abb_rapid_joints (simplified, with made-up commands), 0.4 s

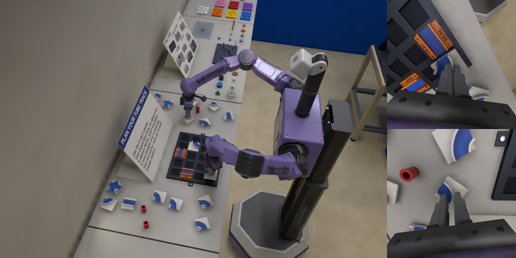R joints 106 30 55 73 -44 -83 46, 607 -217 58, 0 0 -100, -20 98 0, 16. L joints 135 35 35 124 -52 -61 124, 408 169 66, 0 0 -100, -70 72 0, 6. Torso joints 697. Base. Camera 340 1167 1425, 11 -68 -73, -98 -20 3
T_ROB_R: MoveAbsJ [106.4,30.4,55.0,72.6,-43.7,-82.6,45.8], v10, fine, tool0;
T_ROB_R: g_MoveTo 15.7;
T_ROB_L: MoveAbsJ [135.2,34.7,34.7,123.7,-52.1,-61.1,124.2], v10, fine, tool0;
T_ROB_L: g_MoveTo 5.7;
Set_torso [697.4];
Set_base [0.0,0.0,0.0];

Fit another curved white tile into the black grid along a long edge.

T_ROB_R: MoveAbsJ [104.8,29.5,54.4,71.4,-44.4,-80.8,45.9], v30, fine, tool0;
T_ROB_L: MoveAbsJ [134.0,34.2,34.4,123.1,-53.2,-60.0,124.2], v20, fine, tool0;
T_ROB_L: g_MoveTo 0.0;
